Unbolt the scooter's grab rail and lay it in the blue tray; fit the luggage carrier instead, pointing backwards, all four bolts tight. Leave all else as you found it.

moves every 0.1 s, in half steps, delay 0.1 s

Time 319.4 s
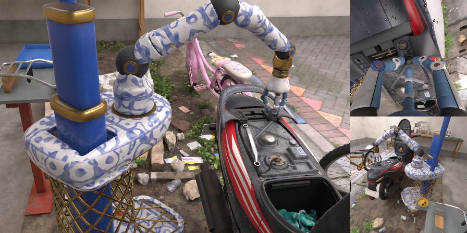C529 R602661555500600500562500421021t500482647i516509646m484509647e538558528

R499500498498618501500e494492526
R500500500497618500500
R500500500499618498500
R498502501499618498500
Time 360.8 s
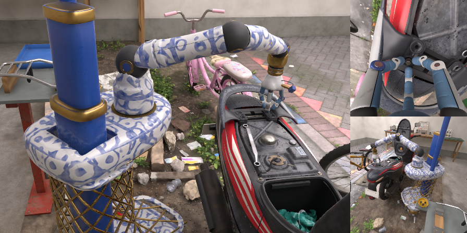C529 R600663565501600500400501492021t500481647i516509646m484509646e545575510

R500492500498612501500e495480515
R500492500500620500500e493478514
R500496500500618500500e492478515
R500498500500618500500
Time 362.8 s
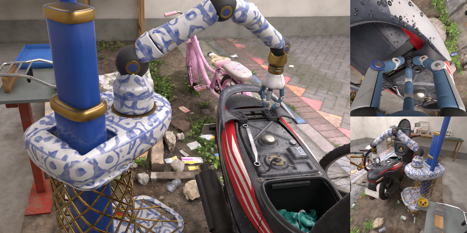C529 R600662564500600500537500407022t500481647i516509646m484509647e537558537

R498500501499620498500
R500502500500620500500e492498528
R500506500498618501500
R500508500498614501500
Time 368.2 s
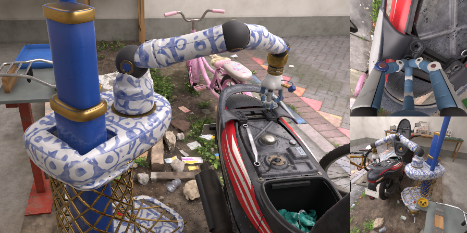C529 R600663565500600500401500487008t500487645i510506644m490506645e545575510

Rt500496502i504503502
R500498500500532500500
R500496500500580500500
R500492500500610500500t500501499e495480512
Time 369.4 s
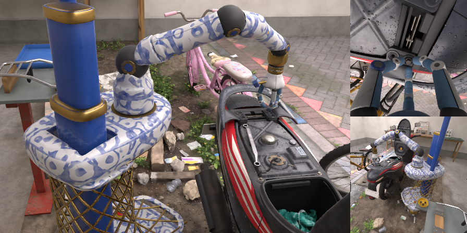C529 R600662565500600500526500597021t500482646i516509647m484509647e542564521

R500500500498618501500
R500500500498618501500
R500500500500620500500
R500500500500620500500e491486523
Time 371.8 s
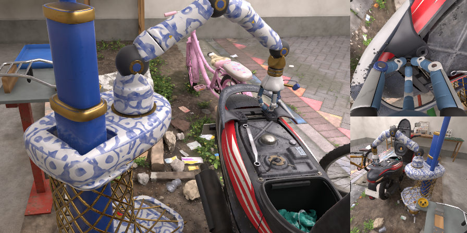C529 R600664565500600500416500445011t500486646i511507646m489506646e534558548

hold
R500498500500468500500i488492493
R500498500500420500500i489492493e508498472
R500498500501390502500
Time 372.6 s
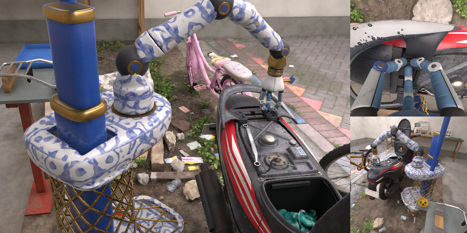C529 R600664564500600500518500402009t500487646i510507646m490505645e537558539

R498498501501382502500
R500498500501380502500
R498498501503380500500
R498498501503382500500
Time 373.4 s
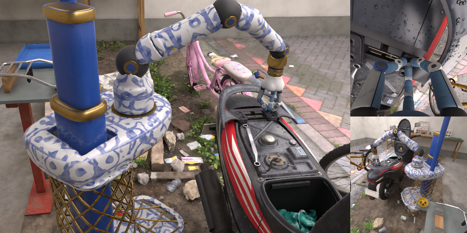C529 R600664565500600500596500528009t500487646i510507646m489506646e541563525

R497498500500380500500
R497498500500380500500e509518471
R497498500501380502500i491489493
R499498498501382502500
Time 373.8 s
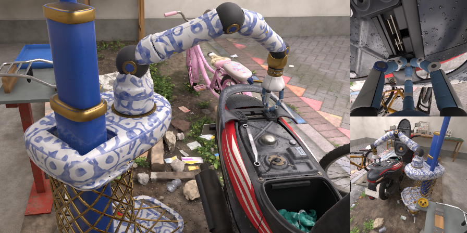C529 R600664565500600500537500593009t500487646i510507646m489506646e543567520

R499498498500380500500
R499498498500382500500e507520475
R499498498500382500500
R499498498502380499500
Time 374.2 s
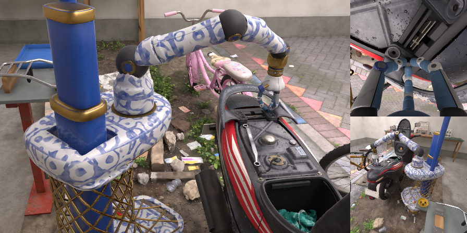C529 R600664565500600500451500587009t500487646i510506646m489506646e544571515

R500498500502380499500
R500498500500380500500e507524483
R500498500500380500500
R500498500500412500500
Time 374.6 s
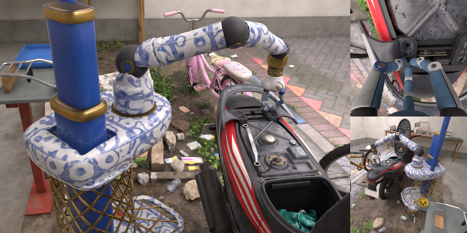C529 R600664565500600500401500516009t500487646i511506646m490506645e545575511

R500498500500460500500
hold
hold
Rt500506497i492495496m506495497
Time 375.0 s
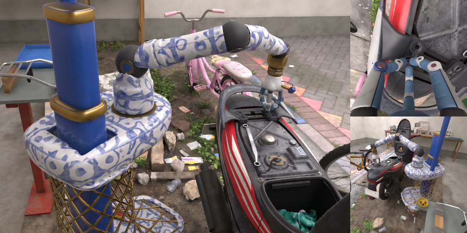C529 R600664565500600500401500487008t500488646i512503646m492507645e546576511

Rt500501499i497500499m501498499
Rt500499500i500502500m498499500
Rt500498500i501502500m497500500
Rt500498500i501502500m497500500
Rt500497500i502502500m497501500
hold
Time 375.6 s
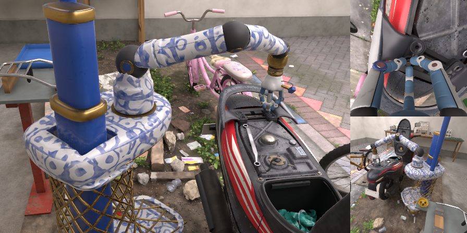C529 R600664565500600500401500487013t500485646i513505646m489508646e546576511

Rt500498500i502503500m497501500
R500498500500510500500t500498501m497500501
R499494498500554500500e497490503
R499490498500598500500m498500501
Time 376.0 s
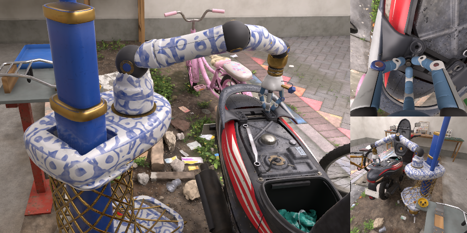C529 R600664565500600500400500496019t500482646i515508646m486509646e545575511

R500490500500616500500
R501490502500618500500i501501500e493478517
R500494500498618501500e495482515
R500498500498620501500
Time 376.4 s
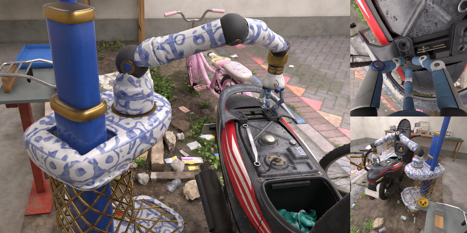C529 R600662565500600500440500580021t500482647i516509646m485509647e544570514

R500500500500620500500
R500500500500620500500
R500498500500618500500e493484522
R500500500498618501500
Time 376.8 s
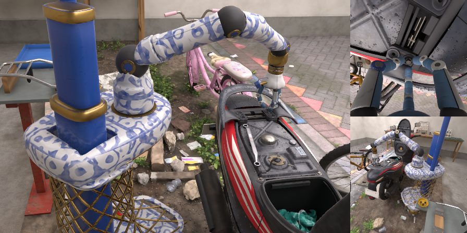C529 R600662565500600500515500599021t500482647i516509646m484509647e542565519

R500500500498618501500
R500500500500618500500e491482523
R500498500500618500500
R500500500500620500500
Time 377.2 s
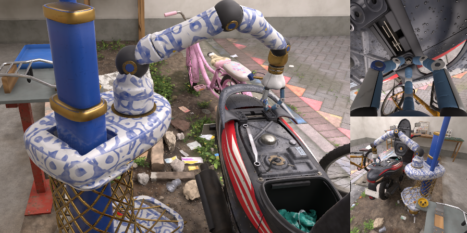C529 R600662565500600500586500551021t500482647i516509646m484509647e540562525

R500500500497620500500e491488526
R500500500498618501500
R500498500500618500500
R500498500499618498500
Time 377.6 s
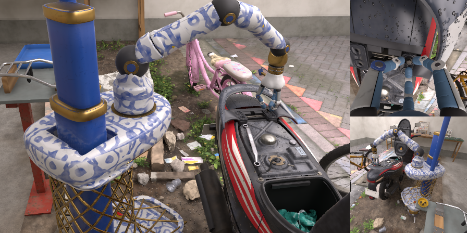C529 R600662565500600500594500465021t500482647i516509646m484509647e538559531

R498500501499620498500
R500500500500618500500e491494526
R500498500500618500500
R499500498498618501500
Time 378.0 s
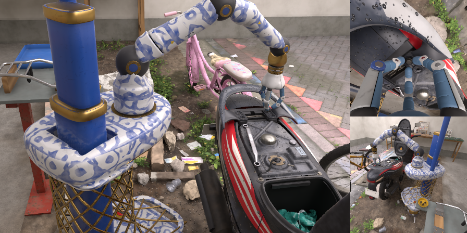C529 R600662565500600500531500405021t500482647i516509646m484509647e536557538

R498502501498620501500
R500504500499620498500e492498528
R500506500499618498500
R499508498498608501500
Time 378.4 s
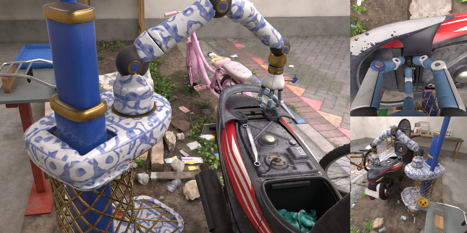C529 R600662565500600500445500417021t500482647i516509646m484509647e534557544

R500508500498566501500
R500506500t500504500i498499501m503498500
R500504500t500505500i497498501m504498500
Rt500505500i496498500m504497500
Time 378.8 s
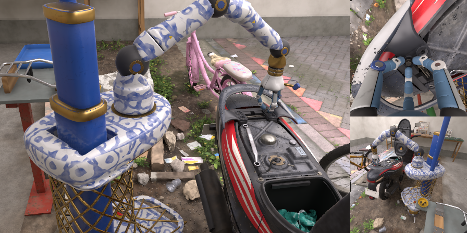C529 R600664565500600500416500445019t500484647i516509647m485508647e534558547

Rt500504500i495497500m504498500
Rt500502498i497498498m503499498
Rt500506497i493496496m507496496
R499500498t500510495i489494493m511494493
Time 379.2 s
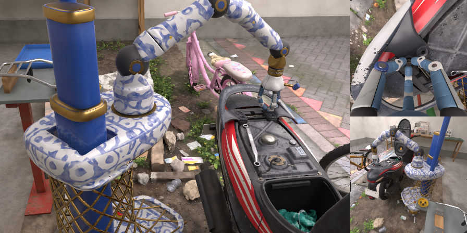C529 R600664565500600500417500445012t500486647i512507647m489506646e534558547

Rt500511495i488493493m512493493
R499498498500490500500t500510495m511494493
R499498498500446500500
R500498500502402499500m510494494
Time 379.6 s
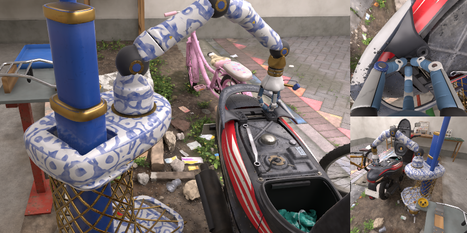C529 R600664565500600500427500432009t500487646i511507646m490505645e534558546

R500498500502384499500e511498464
R500498500500382500500
R500498500501380502500
R500498500501380502500
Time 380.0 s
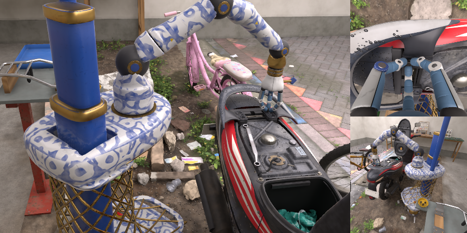C529 R600664565500600499495499400009t500488646i511507646m490505645e537558539

R500498500503380500500e511506464
R500498500502380499500
R500498500500380500500
R500498500500380500500e511512467
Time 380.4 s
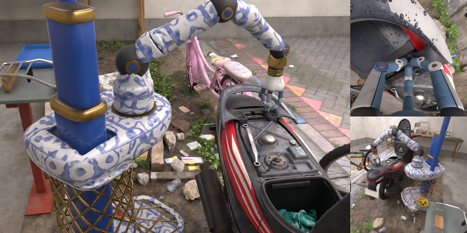C529 R600664564501600500575499434009t500488646i511507646m490505645e539560533

R501498502501380502500
R500498500501382502500i490492493
R498498501501382502500
R498498501503382500500
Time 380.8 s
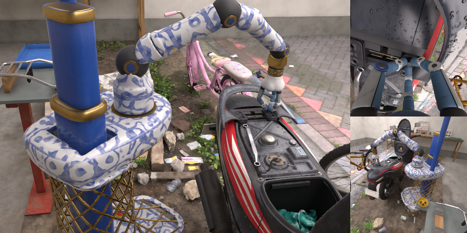C529 R600664564500600500598500518009t500488646i511506646m490505645e541563526

R498498501502382499500e509516468
R498496501500382500500
R498496501500380500500
R498498501501380502500
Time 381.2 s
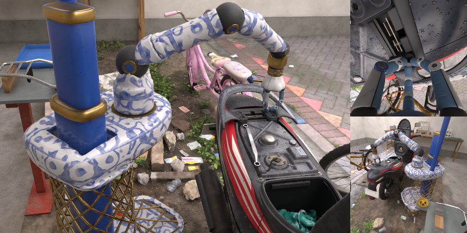C529 R600664565500600500548500588009t500488646i511506645m490505645e543566520

R498496501501380502500e509522474
R498496501500382500500
R497498500502382499500
R497498500502382499500
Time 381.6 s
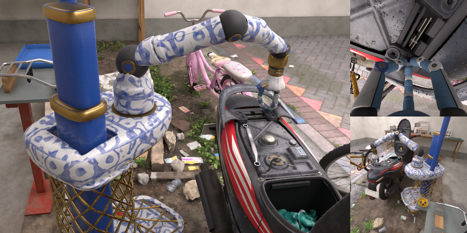C529 R600664565500600500451500587008t500488646i511505645m490506645e544570515

R499496498500380500500e507522481
R500496500500378500500
R500498500500382500500
R499496498500392500500e505520485
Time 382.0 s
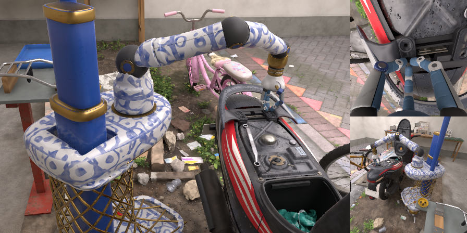C529 R600664565500600500404500527008t500488646i511505645m490506645e545575512

R500496500500436500500
R500498500500478500500
Ri489495494m509492494
hold
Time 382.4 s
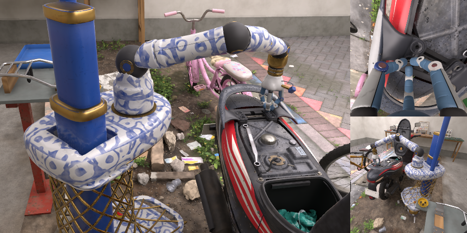C529 R600664565500600499401500487008t500488646i512505645m491506645e546577510

hold
hold
R499496498
Rm508491494
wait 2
R500496500t500507497i492497497m506494496
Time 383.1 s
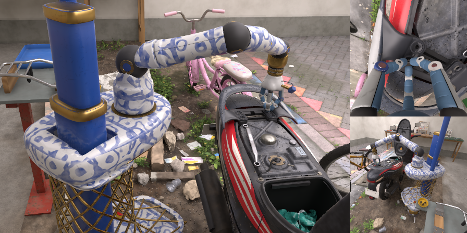C529 R600664565500600500401500487008t500488646i511505645m490506645e546577510

Rt500502499i498499499m502498499
Rt500499500i501500500m500501500
Rt500499500m499501500
Rt500498499i502501499m499501499
Rt500498499m498501499
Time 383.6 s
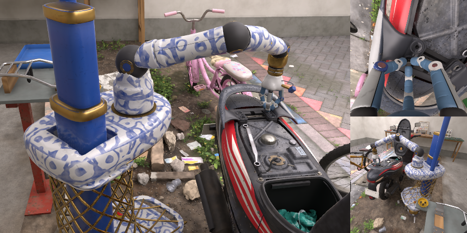C529 R600663565500600500401500487012t500486646i513506646m489507646e546576510

Rt500498500i502501500m498501500
Rt500498500
R500498500500512500500t500498501i501501501m498501501
R500494500500554500500t500498501i501502501m498501501
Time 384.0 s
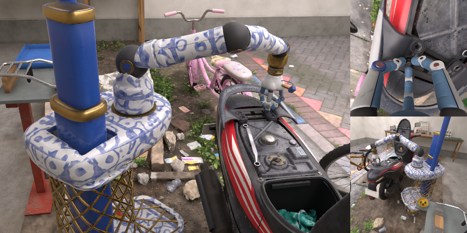C529 R600663565500600500400500491016t500484646i514507646m487508646e546576510

R500490500500596500500i501502501m498501501
R498488501500616500500t500499500e492476512
R500490500500620500500t500499500m498501500e492478512
R500496500500618500500e493480517
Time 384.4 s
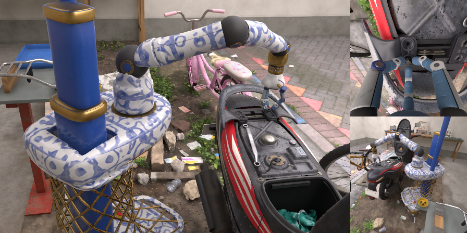C529 R600661565500600500417500556019t500482647i515509646m485509646e544571513

R500498500498620501500
R500500500498620501500i501500500
R500500500500618500500
R500498500500618500500e493482517
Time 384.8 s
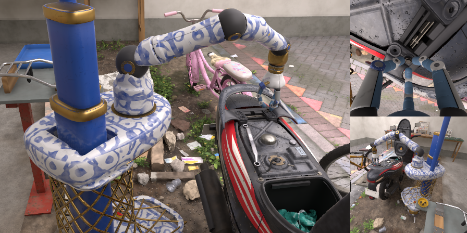C529 R600661565500600500503500600021t500482647i516509646m484509646e542566518

R499498498500618500500
R500500500498618501500
R498500501498620501500
R500498500500620500500e491484523
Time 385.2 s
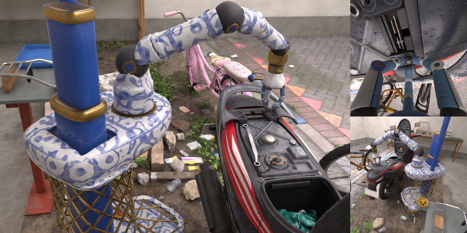C529 R600661565500600500572500569021t500482647i516509646m484509646e541563524

R499500498500620500500
R500500500500620500500
R500500500497620500500
R500498500497618500500e491490526
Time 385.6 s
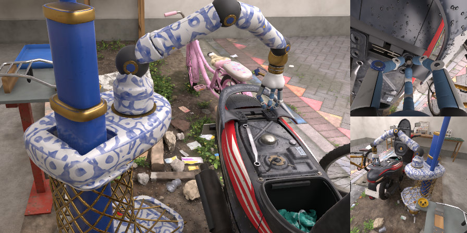C529 R600661565500600500597500475021t500482647i516509646m484509646e539559530

R500498500500618500500
R500500500500620500500
R500500500499620498500
R498500501499618498500
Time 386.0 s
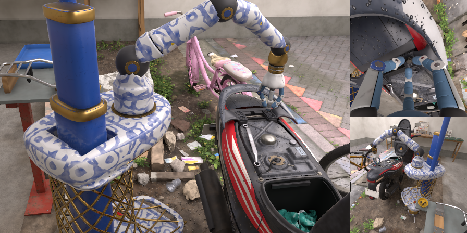C529 R600661565500600500550500414021t500482647i516509646m484509646e537558536

R497500500500618500500e491494526
R500502500500620500500
R500504500498620501500
R500504500498620501500
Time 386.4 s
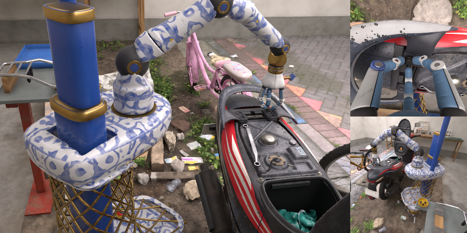C529 R600661565500600500464500407021t500482647i516509646m484509646e535557543

R500506500499606498500e495502525
R500508500499564498500
R499508498500522500500t500503500i497499500m502499500
Rt500505500i496498500m504498500
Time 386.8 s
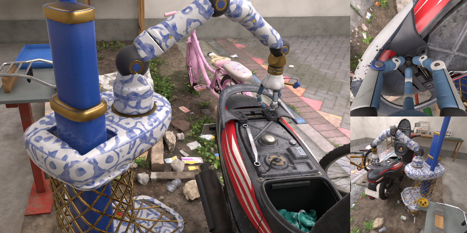C529 R600663565500600500417500445021t500482647i516509646m484509646e534557546

R500502500t500505500i496498500
Rt500505500i496498500m504498500
Rt500500499i497498500m504498500
Rt500504498i495497498m504498498
